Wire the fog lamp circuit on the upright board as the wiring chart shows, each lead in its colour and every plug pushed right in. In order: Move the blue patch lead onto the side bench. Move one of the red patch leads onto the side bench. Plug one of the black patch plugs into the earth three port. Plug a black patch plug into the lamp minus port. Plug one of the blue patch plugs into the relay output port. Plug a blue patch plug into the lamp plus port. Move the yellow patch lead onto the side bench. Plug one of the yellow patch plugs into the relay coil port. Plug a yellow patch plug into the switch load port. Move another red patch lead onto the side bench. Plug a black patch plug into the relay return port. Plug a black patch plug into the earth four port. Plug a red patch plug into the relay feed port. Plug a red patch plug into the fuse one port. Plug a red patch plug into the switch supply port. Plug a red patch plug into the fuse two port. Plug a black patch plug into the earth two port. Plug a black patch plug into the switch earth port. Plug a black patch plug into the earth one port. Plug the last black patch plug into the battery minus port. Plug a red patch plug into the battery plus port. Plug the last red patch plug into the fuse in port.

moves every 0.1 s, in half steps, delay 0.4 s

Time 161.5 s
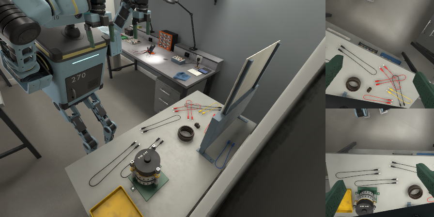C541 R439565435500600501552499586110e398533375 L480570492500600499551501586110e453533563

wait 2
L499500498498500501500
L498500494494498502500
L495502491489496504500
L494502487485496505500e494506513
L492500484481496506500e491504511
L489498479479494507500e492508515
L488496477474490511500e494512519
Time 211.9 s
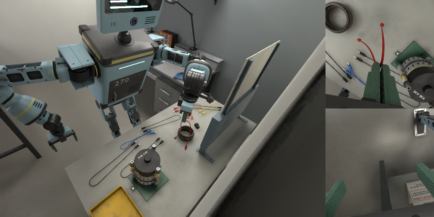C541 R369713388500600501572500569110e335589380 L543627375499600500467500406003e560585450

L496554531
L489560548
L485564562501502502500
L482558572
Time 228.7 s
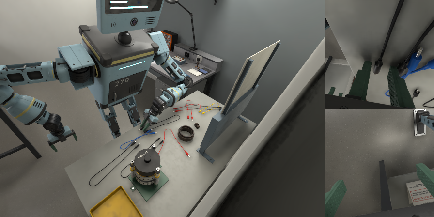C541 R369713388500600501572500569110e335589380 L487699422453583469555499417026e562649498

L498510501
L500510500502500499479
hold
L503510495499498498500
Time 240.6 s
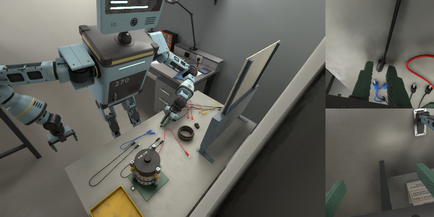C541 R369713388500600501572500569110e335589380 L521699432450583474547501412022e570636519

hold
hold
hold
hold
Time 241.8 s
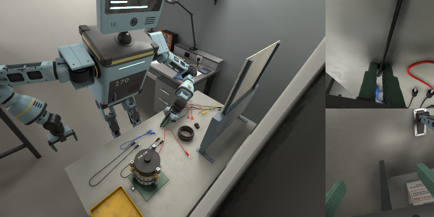C541 R369713388500600501572500569110e335589380 L521700433449582474547501412011e570637519

L553428488500454500500
L561466486499450503500
L562490483499448503500e500482525
L564498485500446500500
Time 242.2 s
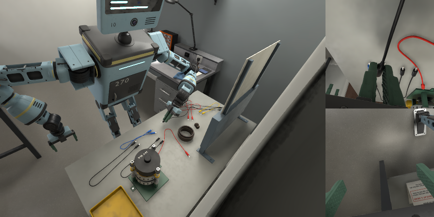C541 R369713388500600501572500569110e335589380 L526683431455583467559500419010e573631522

L564500485500446500500
L563502485500446500500
L563500485500444500500
L563500485500444500500
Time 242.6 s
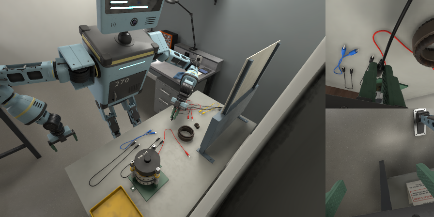C541 R369713388500600501572500569110e335589380 L539676428470583452585500447010e574625528

L562500483500446500500
L562500483502446499500
L564500485502446499500
L563502485500446500500
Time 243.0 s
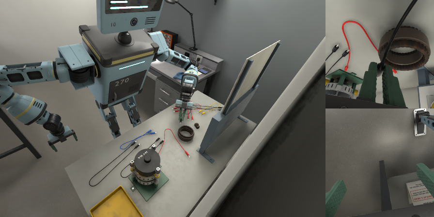C541 R369713388500600501572500569110e335589380 L553676424492583445599500486010e573625530

L563502485500446500500
L564500483500446500500e500518458
L565500480500448500500
L564500476502454499500
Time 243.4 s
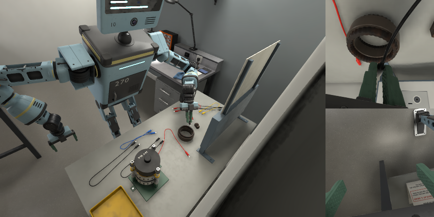C541 R369713388500600501572500569110e335589380 L567677421515583447596499527010e572629527

L557500468502468499500
L547500465500484500500
L528498478
hold
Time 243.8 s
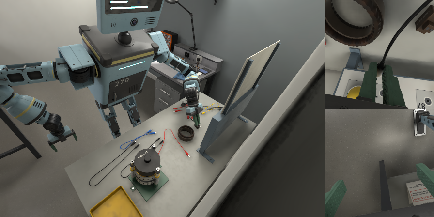C541 R369713388500600501572500569110e335589380 L581677417535583457579499562010e572634519

hold
hold
hold
hold
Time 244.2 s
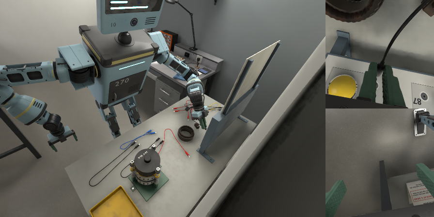C541 R369713388500600501572500569110e335589380 L589677411539583461571499570010e572636510

L513494487
L524488477
L521490480
L511498488
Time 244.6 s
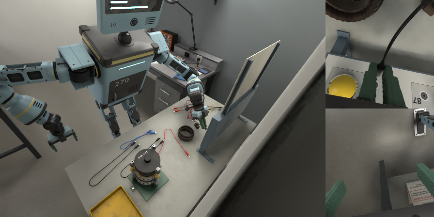C541 R369713388500600501572500569110e335589380 L589677411539583461571499570010e572636510

L509498490
L511498490
L511498490
hold
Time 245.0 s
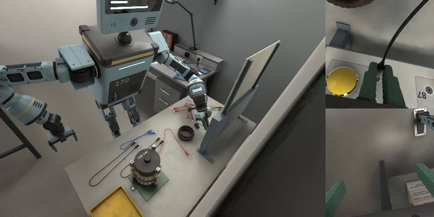C541 R369713388500600501572500569110e335589380 L593675408539584461571499570010e572635507

hold
L506498494
L502498499
L500496500
L501492497
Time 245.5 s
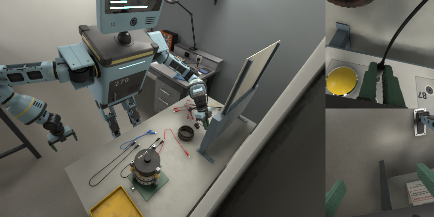C541 R369713388500600500572500569110e335589380 L593675408538584462572499570010e572635505

L504496494
L509496490
L508496491
hold
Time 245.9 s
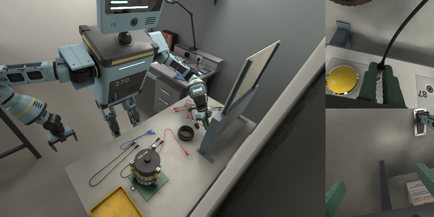C541 R369713388500600501572500569110e335589380 L593675408539583461572499570010e572635506

hold
hold
L508496491
L514496485
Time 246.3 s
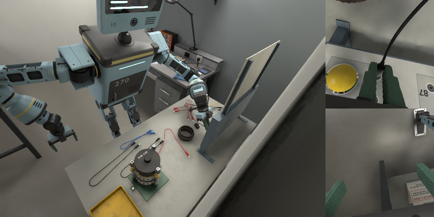C541 R369713388500600501572500569110e335589380 L594675407539584462571499570010e572635505

L519496481
L522498478e503492484
hold
R501500497
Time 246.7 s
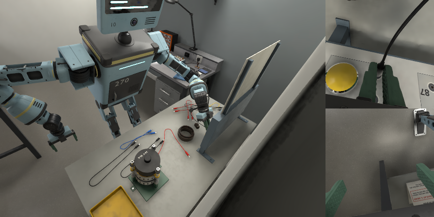C541 R369713388500600501572500569110e335589380 L594675406538584462572499570010e572635504

L510496492
L504496499
hold
hold
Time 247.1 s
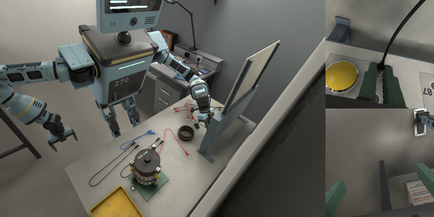C541 R369713388500600500572500569110e335589380 L595675405538585463572499570011e573634502

L503496497
hold
L500500500500500500500
hold
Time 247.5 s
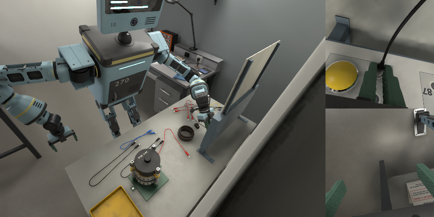C541 R369713388500600501572500569110e335589380 L595675405538584462572499570011e573634503

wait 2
L500500500500500500510
L500500500500500500507
hold
L484482508499496498500
L462460519499492498504
L437468519497482499500
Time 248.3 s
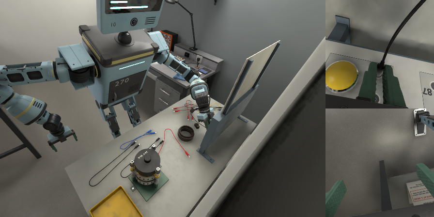C541 R369713388500600501572500569110e335589380 L595675405538584462572499570017e573634503

L416496514500472500500
L403516507501466502500
L403520506500466500500
L405522507500466500500e465540446
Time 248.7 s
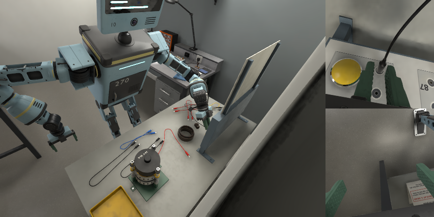C541 R369713388500600501572500569110e335589380 L591670407540584462570499572022e573634504

L405524507500466500500e459540442
L419520504500470500500e457536449
L436518505500476500500e461530460
L446514503500480500500e477512463
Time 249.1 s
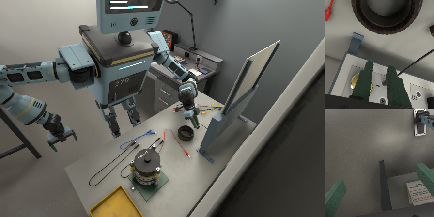C541 R369713388500600501572500569110e335589380 L572671409548583472551500586022e568641497

L446516502501482502500e513464451
L439516502501478502500e537418428
L434518505503474501500e526410415
L425522509503472501500e501424409
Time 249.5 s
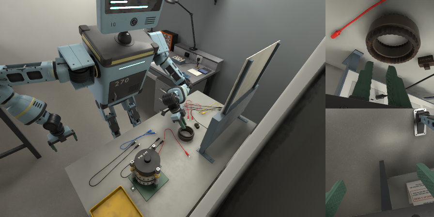C541 R369713388500600501572500569110e335589380 L555675411553583483531500595022e559649487

L415522510501468502500e476438405
L408524510501464502500e455456405
L405524507503464501500e441472412
L405526507503466501500e433490426
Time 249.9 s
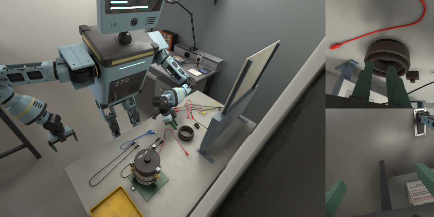C541 R369713388500600501572500569110e335589380 L542679411556583491515500599022e563636473

L411528507500468500500e432504443
L428534505498474501500e442510460
L455540505501484502500e463510477
L480534503501492502500e480510490
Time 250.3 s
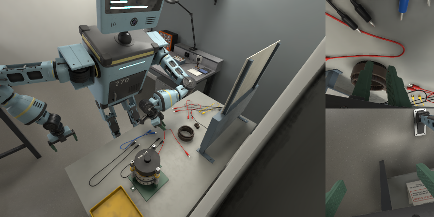C541 R369713388500600501572500569110e335589380 L522684413557582506491500600022e555626453

L494518500
hold
hold
hold
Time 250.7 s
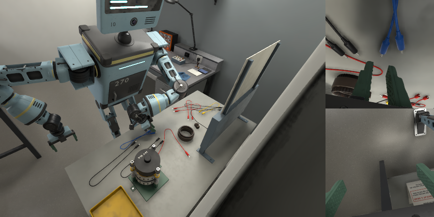C541 R369713388500600501572500569110e335589380 L507691414555582516472500596022e542628443

L499508496499502503497
L498516494
L501520496
L500520500
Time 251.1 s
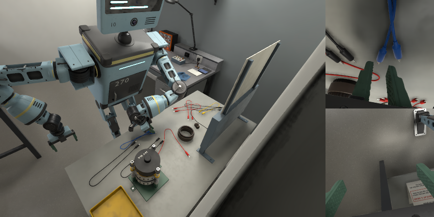C541 R369713388500600501572500569110e335589380 L506693414554582517471500596022e541629443

L500514500
L500506500500502500509
L499502504
L496502508
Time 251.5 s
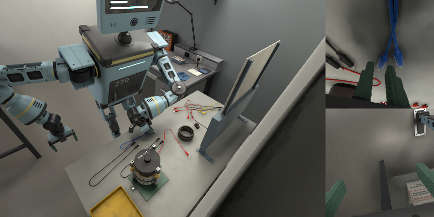C541 R369713388500600501572500569110e335589380 L506697413554583516472500596019e541630443

L498504507
L499504503500500500494
L501504497
L502504493
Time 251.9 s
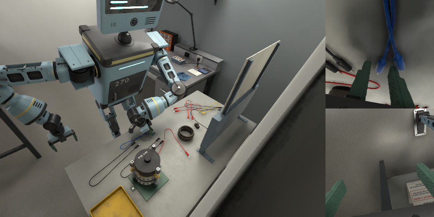C541 R369713388500600501572500569110e335589380 L506698414554583515473500596028e540631444

L501506496
L500510500
hold
L500506500500500500478
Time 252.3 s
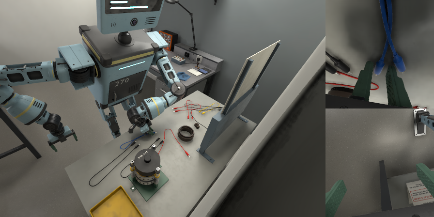C541 R369713388500600501572500569110e335589380 L506699414554583515472500596022e540631444

hold
hold
hold
hold
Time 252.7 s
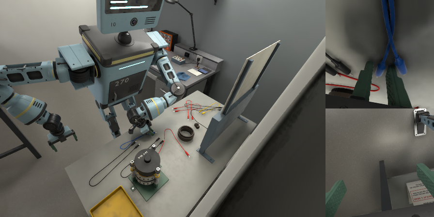C541 R369713388500600501572500569110e335589380 L506700414554583516473500596021e540632444

hold
L511466507499502504500
L522426516498506507500e553456512
L541406528497512510500e575430521
L556410542498518511500e590412535
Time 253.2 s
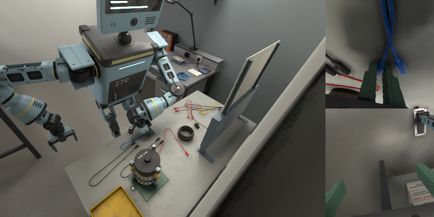C541 R369713388500600501572500569110e335589380 L506700414554582516473500596011e539632444

L573426553499522515500e600416565
L584446560499526517500e605434598
L589464565498528520500e600446627
L593478568501530521500e591452651
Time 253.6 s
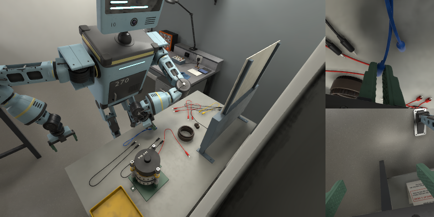C541 R369713388500600501572500569110e335589380 L511687417551585511478500597011e549624446

L595482569501530521500e572452668
L595484569501530521500e550456679
L595482567501532516500e525466681
L598482566501532510500e502478675
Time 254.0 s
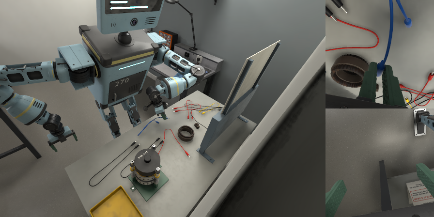C541 R369713388500600501572500569110e335589380 L528675429541591501497500600011e571608466

L605482555500534500500e487482656
L613488540497536491500e478486628
L618496505493538479500e482490578
L619506470489538474500e491498535
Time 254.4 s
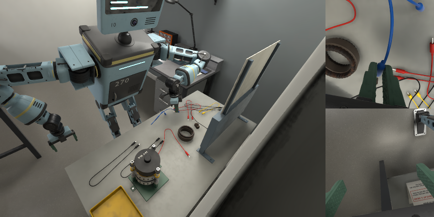C541 R369713388500600501572500569110e335589380 L548671444526596495520500598011e583599505

L614516444485536474500e499504503
L608520432483532476500
L598522429485528480500
L587522433486524484500
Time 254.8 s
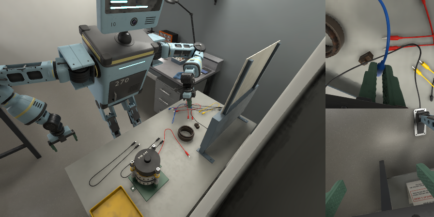C541 R369713388500600501572500569110e335589380 L572669452528595485545501589011e579596531

L569514441490516489500
L550506454496508495500
L525502473e506496473
L507502489e502494489
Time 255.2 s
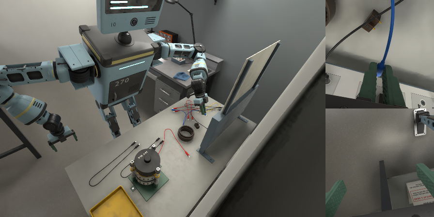C541 R369713388500600501572500569110e335589380 L596673439537587468565500576010e580598529

hold
hold
hold
hold
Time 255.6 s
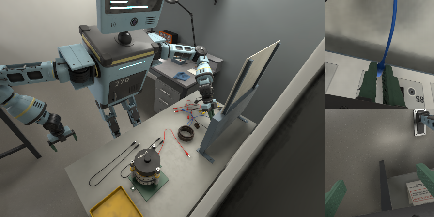C541 R369713388500600501572500569110e335589380 L607675430538584461571500570010e581599522

L497500499
L497500499
hold
hold
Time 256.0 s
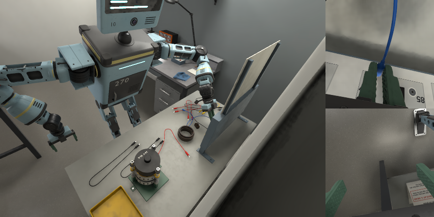C541 R369713388500600501572500569110e335589380 L607675430539584461571500570010e581599522

hold
hold
hold
hold
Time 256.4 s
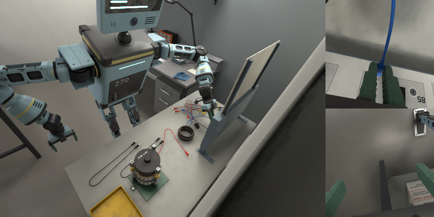C541 R369713388500600501572500569110e335589380 L607675429539584461571500570010e581599522

hold
L514494485503504503500
L526488472504506505500
L523490475
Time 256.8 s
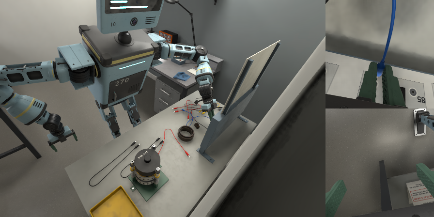C541 R369713388500600501572500569110e335589380 L607675429539584461571500570010e581599522

L512498485
L508500491500500500500
L508500493
L506500494
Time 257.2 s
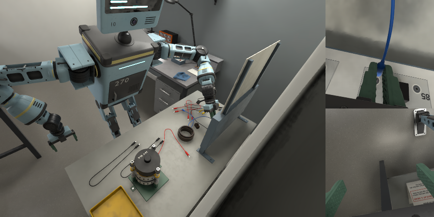C541 R369713388500600501572500569110e335589380 L610674426536585462573500569010e582598519

hold
hold
L506500494
L508500493
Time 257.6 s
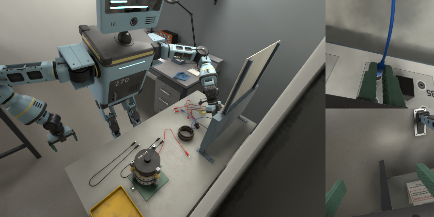C541 R369713388500600501572500569110e335589380 L612674424535586462573501568010e582598516

L506500494
hold
hold
L509500490
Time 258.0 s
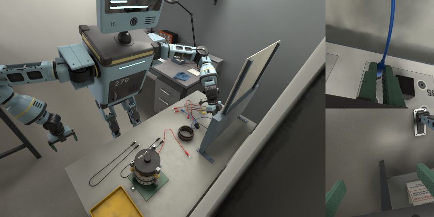C541 R369713388500600501572500569110e335589380 L612674424535586462573500568010e582598516

L516500484
L520500478
L523500475
hold
